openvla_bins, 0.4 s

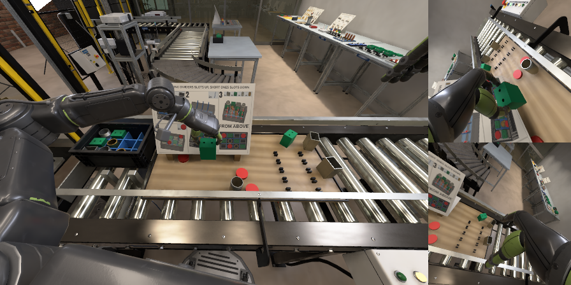R 356 -95 256, 0 68 73, 18 -72 67, 96, tips 15 -12 123, 21 106 124, 4 106 125, -13 107 122, -28 104 102. L -22 -1 503, 2 51 86, -100 -2 4, 35, tips 15 -13 124, 15 -80 125, 6 -45 63, -10 -42 56, -22 -42 51. Base. Head 10 47. Camera 558, 0 -68 -73

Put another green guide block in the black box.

127 128 128 128 128 128 255 128 128 128 128 128 128 128 128 128 128 128 128 128 128 128 54 112 131 127 127 126 50 128 128 128 128 128 128 128 128 128 128 128 128 128 128 128 128 128 128 128 128
